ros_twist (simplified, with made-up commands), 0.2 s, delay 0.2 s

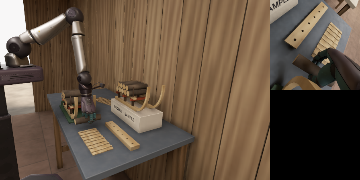R 276 -333 55, 13 37 -92, -28 -88 -39, 30, tips 15 24 124, 23 68 125, 6 69 125, -10 42 56, -22 42 51. Base. Camera -265 -1095 465, 76 60 -24, 63 -77 4

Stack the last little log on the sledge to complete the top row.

twist: {linear: {x: -0.012, y: -0.019, z: 0.192}, angular: {x: 0.05, y: -0.04, z: 0.01}}
gripper: {position: 0.015}
thumb: {thumb_x: 0.000, thumb_y: 0.000, thumb_z: 0.000}
index: {index_x: 0.000, index_y: 0.000, index_z: 0.000}
middle: {middle_x: 0.000, middle_y: 0.000, middle_z: 0.000}
ring: {ring_x: 0.000, ring_y: 0.000, ring_z: 0.000}
little: {little_x: 0.000, little_y: 0.000, little_z: 0.000}
cmd_vel: {linear: {x: 0.000, y: 0.000}, angular: {z: 0.00}}
